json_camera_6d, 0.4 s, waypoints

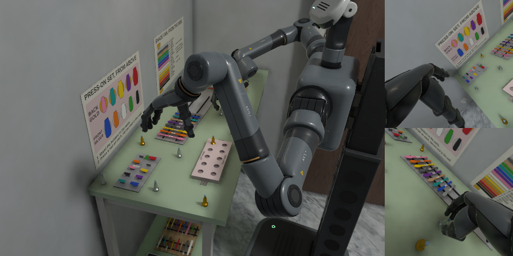R 138 -98 1534, 2 84 54, -98 -8 15, 22, tips 16 27 123, 25 67 124, 6 66 125, -13 41 66. L -57 -1 881, 0 84 54, 89 24 -38, 96, tips 17 13 122, 29 -106 123, 6 -107 125, -18 -107 121. Base. Camera 790, 0 -84 -54
{"right": {"position": [0.138, -0.098, 1.534], "rotation": [-0.173, 0.533, -0.828, -0.985, -0.080, 0.154], "gripper": 0.022, "thumb": [0.016, 0.027, 0.123], "index": [0.025, 0.067, 0.124], "middle": [0.006, 0.066, 0.125], "ring": [-0.013, 0.041, 0.066]}, "left": {"position": [-0.057, -0.001, 0.881], "rotation": [0.450, -0.484, 0.750, 0.893, 0.240, -0.381], "gripper": 0.096, "thumb": [0.017, 0.013, 0.122], "index": [0.029, -0.106, 0.123], "middle": [0.006, -0.107, 0.125], "ring": [-0.018, -0.107, 0.121]}, "base": [0.000, 0.000, 0.000]}

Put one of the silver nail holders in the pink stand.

{"right": {"position": [0.137, -0.085, 1.542], "rotation": [-0.173, 0.533, -0.828, -0.985, -0.082, 0.152], "gripper": 0.022, "thumb": [0.016, 0.027, 0.123], "index": [0.026, 0.067, 0.124], "middle": [0.006, 0.067, 0.124], "ring": [-0.013, 0.040, 0.066]}, "left": {"position": [-0.057, -0.001, 0.881], "rotation": [0.450, -0.484, 0.750, 0.893, 0.240, -0.381], "gripper": 0.096, "thumb": [0.017, 0.013, 0.122], "index": [0.029, -0.106, 0.123], "middle": [0.006, -0.107, 0.125], "ring": [-0.018, -0.107, 0.121]}, "base": [0.000, 0.000, 0.000]}
